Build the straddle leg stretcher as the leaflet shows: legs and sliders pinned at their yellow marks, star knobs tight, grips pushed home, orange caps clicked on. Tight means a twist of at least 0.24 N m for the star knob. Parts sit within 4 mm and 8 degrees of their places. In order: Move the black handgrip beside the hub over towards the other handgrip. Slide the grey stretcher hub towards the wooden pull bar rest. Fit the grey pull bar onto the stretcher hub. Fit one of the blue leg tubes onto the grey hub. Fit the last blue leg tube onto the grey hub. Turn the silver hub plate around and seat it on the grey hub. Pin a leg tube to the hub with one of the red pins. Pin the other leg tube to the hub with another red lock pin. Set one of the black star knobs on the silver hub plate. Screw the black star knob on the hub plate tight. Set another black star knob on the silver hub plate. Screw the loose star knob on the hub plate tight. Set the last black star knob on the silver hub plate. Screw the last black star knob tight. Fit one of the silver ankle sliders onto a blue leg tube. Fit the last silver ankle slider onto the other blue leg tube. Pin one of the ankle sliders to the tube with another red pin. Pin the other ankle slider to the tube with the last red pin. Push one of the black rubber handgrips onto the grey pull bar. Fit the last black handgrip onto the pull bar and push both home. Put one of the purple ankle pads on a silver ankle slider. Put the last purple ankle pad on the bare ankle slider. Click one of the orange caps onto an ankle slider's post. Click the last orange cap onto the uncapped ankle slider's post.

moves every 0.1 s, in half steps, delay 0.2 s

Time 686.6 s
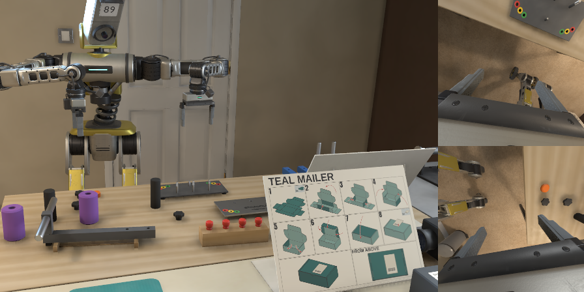C516 R376616676500600500543500410110e304569681 L483616721500600500410500457110e500566791

R503500501 B514501568
B515501570
R500500500 B514501569
L501500502 B513500564
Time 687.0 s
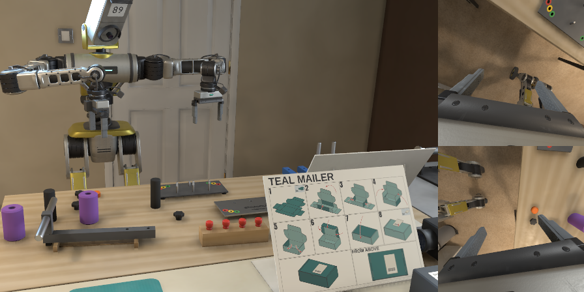C516 R397616674500600500560500420110e327569665 L493616739500600500420500440110e497565811

B511500556
B509500544
L499500498 B506501529
R497500499 L499500498 B503500513
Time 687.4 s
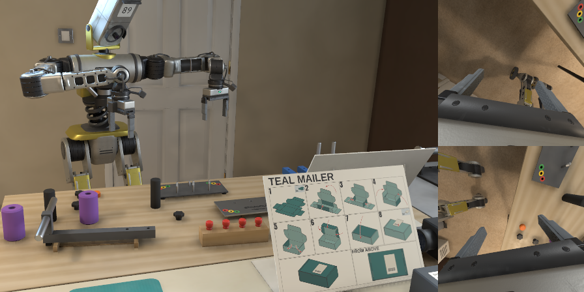C516 R416616675500600500573500431110e347569654 L499616756500600500431500427110e490565827

L498500496 B506500502
B516500499
B530500499
B543500500
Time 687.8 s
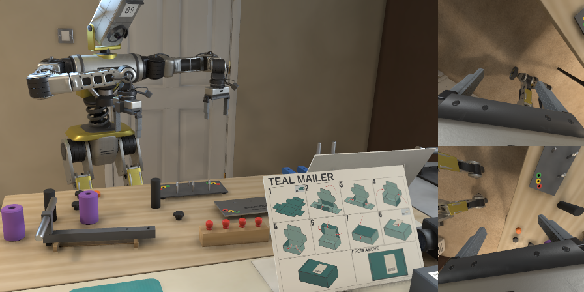C516 R418615674500600500574500433110e351569652 L500615757500600500433500426110e490566828

B553500500
B559500500
B562500500
B562500500
